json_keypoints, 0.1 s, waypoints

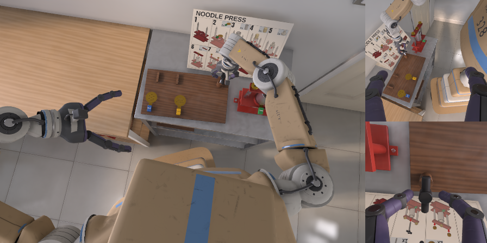R 486 -307 895, 0 0 -100, 37 93 0, 41, tips 0 -29 146, 0 29 146. L 289 98 1330, -3 -77 -64, -100 5 -1, 126, tips 0 75 146, 0 -74 147. Base. Camera 134 -27 1921, 19 -4 -98, -25 -97 0
{"right": {"points": [486.2, -307.0, 1015.2, 474.6, -335.7, 895.3, 497.1, -278.6, 895.1], "thumb": [0.0, -29.1, 145.6], "index": [0.0, 28.8, 146.4]}, "left": {"points": [292.6, 189.8, 1407.1, 216.2, 101.2, 1329.3, 362.1, 94.2, 1331.2], "thumb": [0.0, 74.6, 146.0], "index": [0.0, -74.1, 146.5]}, "base": [0.0, 0.0, 0.000]}

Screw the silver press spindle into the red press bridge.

{"right": {"points": [485.7, -307.0, 1015.1, 476.4, -331.3, 895.0, 496.1, -282.1, 895.2], "thumb": [0.0, -25.1, 145.6], "index": [0.0, 23.8, 146.4]}, "left": {"points": [292.7, 189.2, 1407.1, 216.4, 100.6, 1329.2, 362.3, 93.7, 1331.2]}}
